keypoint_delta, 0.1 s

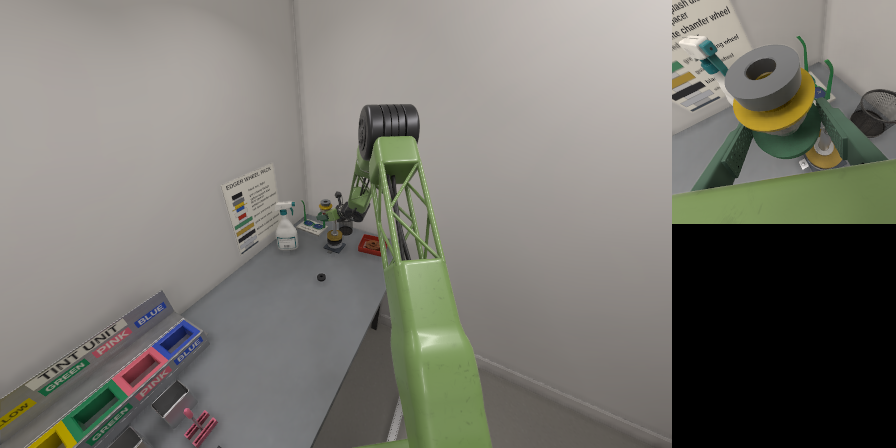R -54 620 1026, -60 50 63, 72 0 69, 81. Head -7 33. Camera 851, 0 55 83, 100 0 0

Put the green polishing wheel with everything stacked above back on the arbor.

R533503525505500501488500492
